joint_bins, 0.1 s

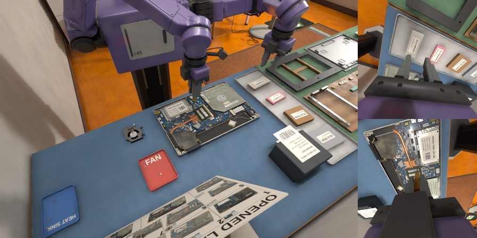R joints 154 -16 46 92 10 -70 154, 396 89 932, 0 0 -100, -99 -13 0, 16. L joints 106 101 90 124 -34 -133 5, 350 429 922, 0 0 -100, 93 37 0, 34. Torso joints 633. Base. Camera 846 -97 1390, -60 16 -78, 31 95 -4

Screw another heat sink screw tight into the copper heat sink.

121 137 136 128 114 124 97 1 128 128 128 128 128 128 128 93 128 128 128 128
